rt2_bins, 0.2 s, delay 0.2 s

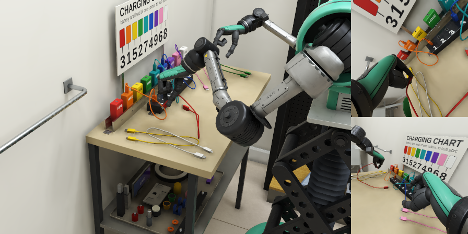R 456 -303 162, 7 62 -78, 79 45 42, 27, tips 15 18 125, 15 76 126, 7 44 74, -10 40 66, -22 39 59. L 512 76 104, 2 28 -96, -100 -2 -3, 0, tips 5 -38 124, 17 -51 125, 7 -45 63, -10 -43 56, -22 -42 51. Base. Camera 17 1188 744, 33 -80 -50, -91 -40 4

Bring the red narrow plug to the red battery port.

0 128 128 128 128 128 128 183 128 128 128 128 128 128 128 128 128 128 128 128 128 128 128 145 134 140 112 127 153 255 128 128 128 128 128 128 128 128 128 128 128 128 128 128 128 128 128 128
